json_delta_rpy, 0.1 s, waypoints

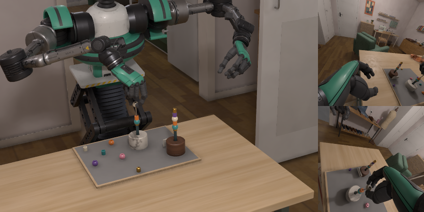R 538 -80 174, 0 0 -100, 76 65 0, 13, tips 15 32 125, 24 61 125, 6 59 126, -10 41 60, -22 40 55. L 505 281 201, 6 -76 -64, -100 -9 1, 31, tips 15 -24 125, 24 -70 125, 6 -70 125, -10 -40 66, -21 -39 60. Base. Camera 2057 -626 884, -84 35 -41, 40 91 -4

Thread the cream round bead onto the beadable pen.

{"right": {"position": {"x": -0.7, "y": 0.2, "z": -9.1}, "rotation": {"roll": 0.0, "pitch": 0.0, "yaw": -0.1}, "grip": 0.00, "thumb": {"thumb_x": 1.0, "thumb_y": 6.0, "thumb_z": -1.0}, "index": {"index_x": -0.9, "index_y": -2.6, "index_z": -0.3}, "middle": {"middle_x": -0.2, "middle_y": -3.0, "middle_z": -1.5}, "ring": {"ring_x": -0.1, "ring_y": 0.0, "ring_z": 0.0}, "little": {"little_x": 0.2, "little_y": 0.0, "little_z": 0.7}}, "left": {"position": {"x": 0.0, "y": 0.2, "z": 0.6}, "rotation": {"roll": -0.1, "pitch": -0.1, "yaw": -0.1}, "grip": 0.31, "thumb": {"thumb_x": 0.1, "thumb_y": 0.0, "thumb_z": 0.0}, "index": {"index_x": 0.0, "index_y": 0.8, "index_z": 0.0}, "middle": {"middle_x": 0.0, "middle_y": 0.9, "middle_z": -0.2}, "ring": {"ring_x": 0.0, "ring_y": -0.1, "ring_z": 0.0}, "little": {"little_x": 0.8, "little_y": 0.0, "little_z": 0.5}}, "base": {"forward": -0.3, "left": -0.3, "turn_left": 0.0}}
